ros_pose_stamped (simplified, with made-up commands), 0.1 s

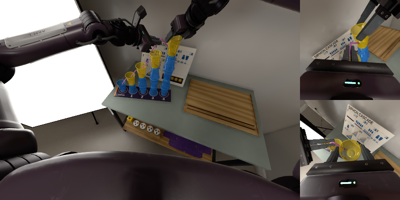R 642 -62 1197, 58 32 -75, 48 -88 0, 67. L 641 14 1176, 60 -70 -39, -80 -50 -34, 3. Base. Camera 128 7 1419, 56 5 -83, 9 -100 0
right_pose: {position: {x: 0.6421, y: -0.0623, z: 1.1965}, orientation: {x: -0.907, y: -0.233, z: -0.340, w: 0.087}}
right_gripper: {position: 0.0672}
left_pose: {position: {x: 0.6410, y: 0.0139, z: 1.1759}, orientation: {x: 0.679, y: -0.482, z: 0.537, w: 0.133}}
left_gripper: {position: 0.0033}
base: {forward: 0.0000, left: 0.0000, turn_left: 0.000}

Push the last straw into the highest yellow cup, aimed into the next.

right_pose: {position: {x: 0.6420, y: -0.0623, z: 1.1967}, orientation: {x: -0.907, y: -0.233, z: -0.340, w: 0.087}}
right_gripper: {position: 0.0666}
left_pose: {position: {x: 0.6410, y: 0.0082, z: 1.1702}, orientation: {x: 0.679, y: -0.482, z: 0.537, w: 0.133}}
left_gripper: {position: 0.0003}
base: {forward: -0.0001, left: 0.0002, turn_left: 0.000}
